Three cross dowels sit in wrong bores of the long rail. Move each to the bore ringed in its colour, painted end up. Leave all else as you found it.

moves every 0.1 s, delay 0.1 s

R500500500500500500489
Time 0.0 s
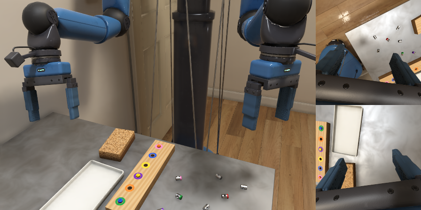C530 R436580377506593463401511510094e462542471 L556575362496599483414488450094e572543447

R503501498499499500500
R508503493497497500477
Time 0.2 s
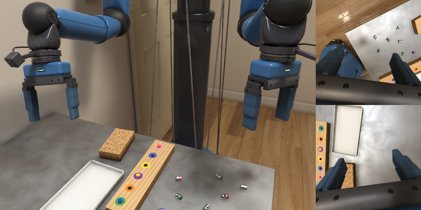C530 R436580377506593463401511510094e462542471 L556575362496599483414488450094e572543447

R514506488495495500500
R519508483493494500482
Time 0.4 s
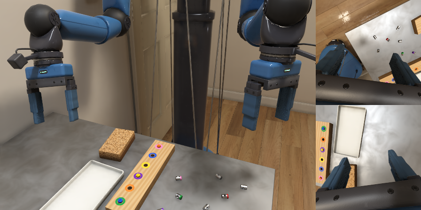C530 R438581375507592461401511507072e462542471 L556575362496599483414488450094e572543446

R524511478491492500500
R529514474489490500488
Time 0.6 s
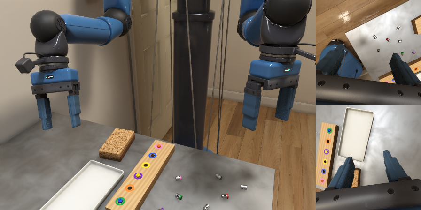C530 R443583371509589456401511501060e463542471 L556575362496599483414488450094e572543446

R532516472487489500500
R532516471487488500489
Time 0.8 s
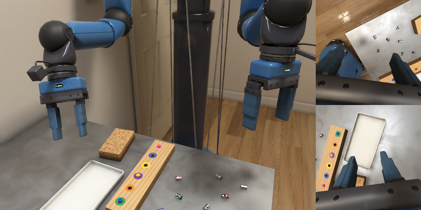C530 R450586365513585449401511492048e464542471 L556575362496599483414488450094e572543446

R531516471487488500500
R531516472487489500489
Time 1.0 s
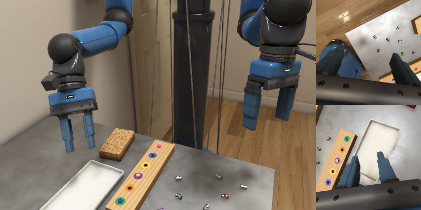C530 R457590358518580443402510482037e465542470 L556575362496599483414488450094e572543446

R532516472487489500500
R532515472487489500500
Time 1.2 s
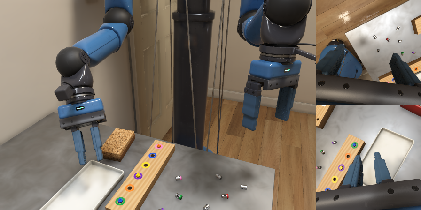C530 R464594352523574437404508473026e466541468 L556575362496599483414488450094e572543446

R529514474488490500500
R524511478490491500500
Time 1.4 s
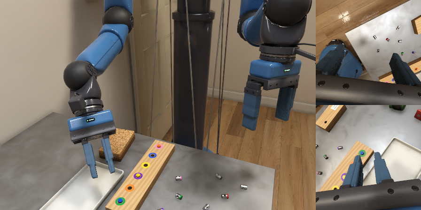C530 R471598346529568433407505465026e466540464 L556575362496599483414488450094e572543446

R518507483493493501500
R513504488495495500500
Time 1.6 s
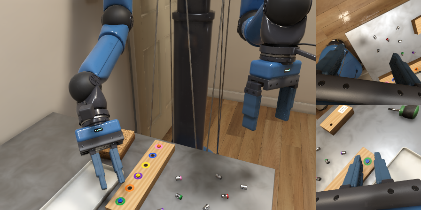C530 R476600342533564431409502459026e466539459 L556575362496599483414488450094e572543446

R508501494496497500500
R503500498
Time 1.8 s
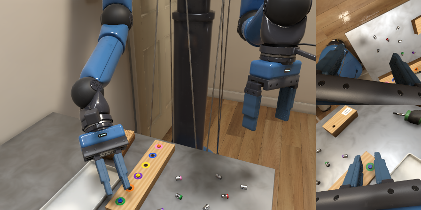C530 R479601339535562429410500456026e467537456 L556575362496599483414488450094e572543446

hold
hold
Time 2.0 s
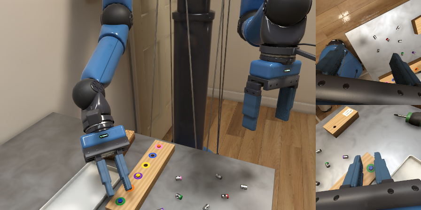C530 R479601339535561429411500455026e467537455 L556575362496599483414488450094e572543446

R500500500
R500507500
R500513500
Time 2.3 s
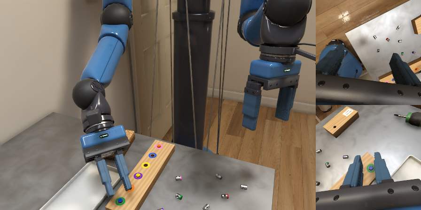C530 R479601339535561429411500455026e467537455 L556575362496599483414488450094e572543446

R499512500
R499507500
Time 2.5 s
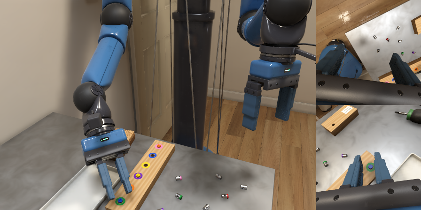C530 R479604339535561429411500455026e467536454 L556575362496599483414488450094e572543446

R500504500
hold
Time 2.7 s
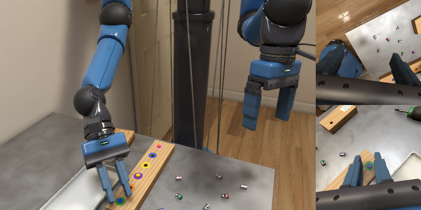C530 R479606339535561429411500455026e466536453 L556575362496599483414488450094e572543446

hold
R500500500500500500482
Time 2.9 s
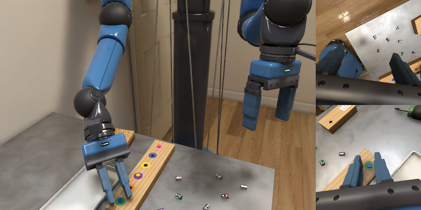C530 R479606339535561429410500455026e466536452 L556575362496599483414488450094e572543446

hold
hold
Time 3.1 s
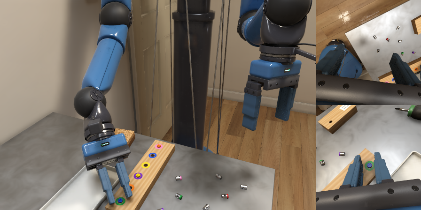C530 R479606339535561429411500455026e466536452 L556575362496599483414488450094e572543446

hold
hold
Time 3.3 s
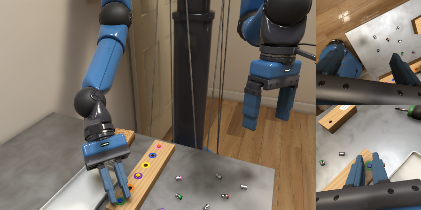C530 R479606339535561429410500455012e466536452 L556575362496599483414488450094e572543446

hold
hold
R500499500500500500497
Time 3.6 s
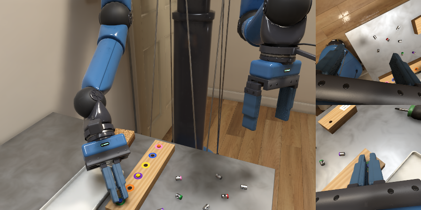C530 R479606339535561429411500455009e466536452 L556575362496599483414488450094e572543446

hold
R500500501
